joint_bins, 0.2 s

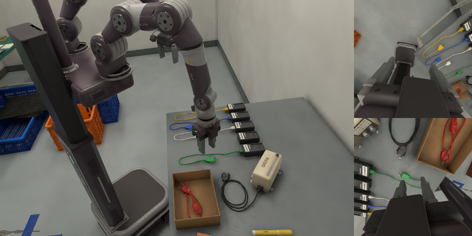R joints 71 50 24 95 -2 12 28, 178 -542 914, -1 1 -100, -99 12 1, 40. L joints -37 34 20 87 0 40 37, 407 -78 1071, 0 0 -100, 0 -100 0, 94. Torso joints 859. Camera -323 -1041 1605, 48 63 -61, 74 -66 -11

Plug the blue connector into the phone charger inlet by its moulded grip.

106 128 131 130 126 124 124 108 128 128 128 128 128 128 128 255 128
